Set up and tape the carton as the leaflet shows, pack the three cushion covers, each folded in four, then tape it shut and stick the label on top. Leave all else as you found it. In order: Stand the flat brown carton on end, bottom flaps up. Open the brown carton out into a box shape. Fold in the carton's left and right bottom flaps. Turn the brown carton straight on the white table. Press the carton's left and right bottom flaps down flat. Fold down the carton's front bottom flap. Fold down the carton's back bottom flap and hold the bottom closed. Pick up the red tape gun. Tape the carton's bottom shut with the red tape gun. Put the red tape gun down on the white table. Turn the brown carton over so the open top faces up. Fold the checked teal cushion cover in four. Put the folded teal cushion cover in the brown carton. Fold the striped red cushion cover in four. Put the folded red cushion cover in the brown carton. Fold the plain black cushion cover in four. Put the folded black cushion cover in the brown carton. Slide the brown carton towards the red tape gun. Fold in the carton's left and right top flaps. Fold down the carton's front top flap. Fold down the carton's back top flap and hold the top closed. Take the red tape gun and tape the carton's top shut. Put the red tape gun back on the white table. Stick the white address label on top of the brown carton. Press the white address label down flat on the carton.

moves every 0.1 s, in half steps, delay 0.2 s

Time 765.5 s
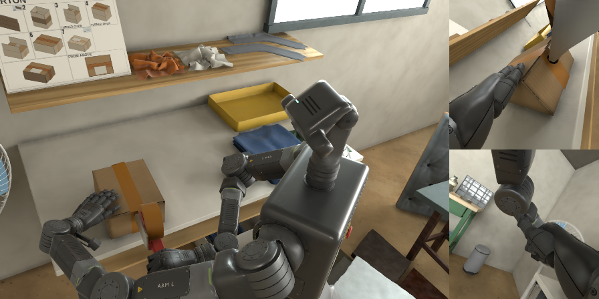C537 R476723391433565465438424480000t568593580i522544572m505540570r489541571l471548581e535702492 L427739457514589542472545415030t555396574i527357597m504347602r483355598l460377585e464693365

R497482505505500503500r500501495 Lr500503503
R497480505 Lr500502501
R497480505504498501500
R496476503502498500500 Lm501505504
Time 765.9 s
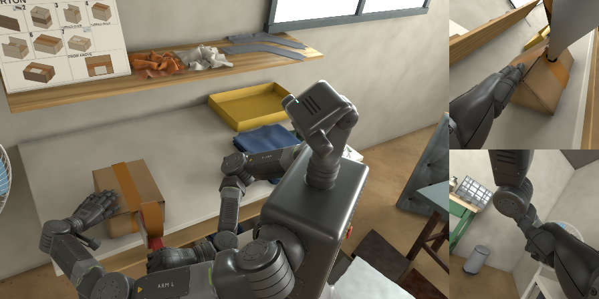C537 R476721391432565465438424480000t568593580i522544572m505540570r489541571l471548581e534701492 L427739457514589543472545415029t555396574i527357597m504347603r483356599l460377585e464693365

R496474501500500498500l500499497 Lr500501500
R496466501495500497500 Lm501504504r500501500
R496458499491498496500 Lr500501499
R496454501487498494500 Lr500500499
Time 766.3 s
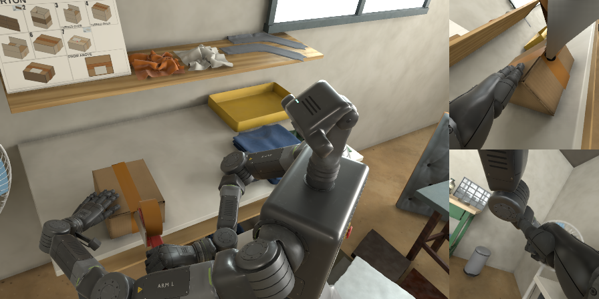C537 R475717391434565463436425483000t568593580i522544572m505540570r489540571l471547581e533700492 L427739457514589543472545415029t555396574i527357597m504348602r483356599l460377585e464693365

R499454504486498492500 Lm501505505r500500497
R499454508488500492500 Li500502503m501504505r500499496
R498456511488500492500 Lr499498495
R495458515486500492500 L504506499494500503500i500502503m501505505r499497495
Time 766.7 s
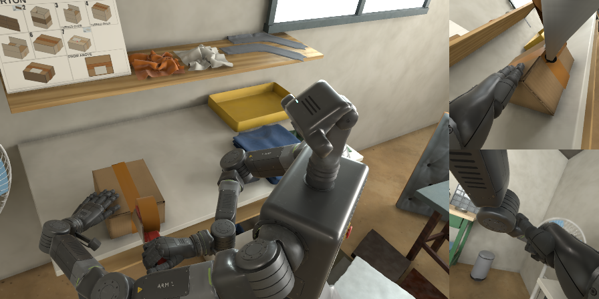C537 R474708391438563454432427492000t568593580i522544572m505540570r489540571l472547581e533698494 L427739457514589543472545415029t555396574i527357597m504347602r483355597l460377585e464693365

R493458518486500492500 L504506499i501502502m501505505r500499501
R492460522486500492500 Li500503503r500500501
R492462524486500492500 Lr500502504
R492462524486500492500e504482522 Li500502503r500502503
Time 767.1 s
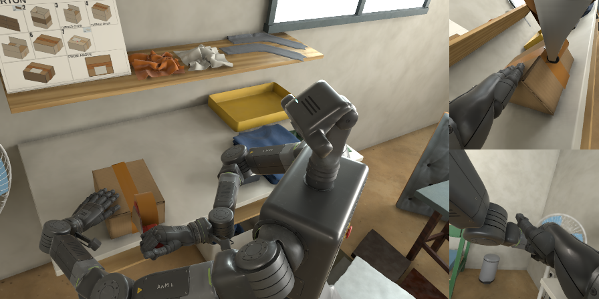C537 R473701393442561447428431500000t568593580i522544572m505540570r489540571l472547581e534696497 L427739457514590542472545415030t555396574i527356597m505347602r482352593l460377585e464693365

R492464522486500492500e481436530
R490466522486500492500e456370536 Li500502502
R489466526486500492500e450328527
R489466528486500490500e465334519 Li500503503
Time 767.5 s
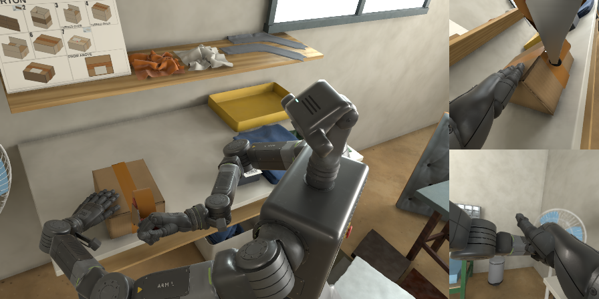C537 R471693397446557438423437509000t568593580i522544572m505540570r489540571l472547581e533690502 L427739457514590542472544415030t555396574i527356597m505346602r482354596l460377585e465693365

R489468530486500490500e486368511 Li500502502m500505506
R488470533486500490500e500402510
R486470533486500490500e508432513 Li500501501
R486472535486500490500e515456518
